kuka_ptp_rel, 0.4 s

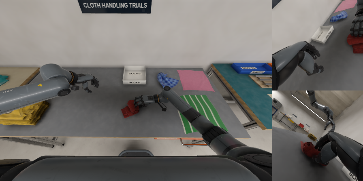R joints 20 31 -32 81 121 -68 -94, 461 -12 835, -8 70 -71, -7 70 71, 23, tips 17 25 124, 25 63 125, 6 66 124, -14 68 121. L joints 8 97 -23 134 67 -40 29, 494 275 1009, 1 0 -100, -89 45 -1, 36, tips 17 -21 123, 26 -73 125, 6 -73 125, -15 -73 121. Torso joints 708. Base. Head 0 52. Camera 125 0 1456, 62 0 -79, 0 -100 0

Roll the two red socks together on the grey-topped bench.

R: PTP_REL {A1 0.07, A2 -0.63, A3 -0.24, A4 -0.69, A5 -0.29, A6 0.10, A7 -0.43}
R: GRIP(0.0)
R: SET_thumb({thumb_x -0.1, thumb_y 5.7, thumb_z -0.2})
R: SET_index({index_x -0.5, index_y -5.7, index_z 0.1})
R: SET_middle({middle_x 0.0, middle_y -6.0, middle_z 0.2})
R: SET_ring({ring_x 0.5, ring_y -5.0, ring_z 0.0})
L: GRIP(36.4)
